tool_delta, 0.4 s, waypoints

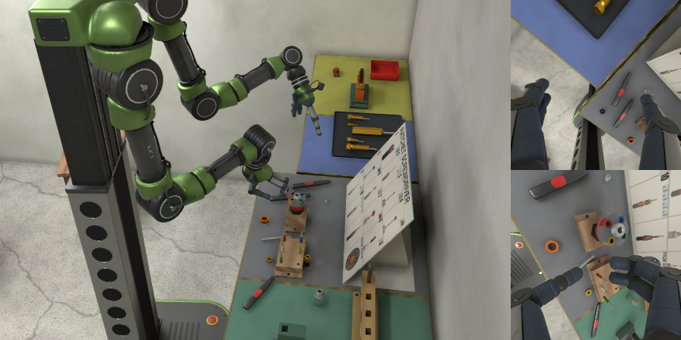R 43 1236 1417, 49 87 -4, 83 -47 -29, 33, tips 0 -25 130, 12 25 130, -12 24 130. L 163 1178 1755, 14 99 3, 46 -4 -89, 126, tips 0 75 145, 12 -74 147, -12 -74 147. Base. Camera 2223, -1 62 78, 100 2 0

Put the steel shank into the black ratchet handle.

R476473520496525433492t500504500i500496500m500495500 L500500500500500500500 B500500500
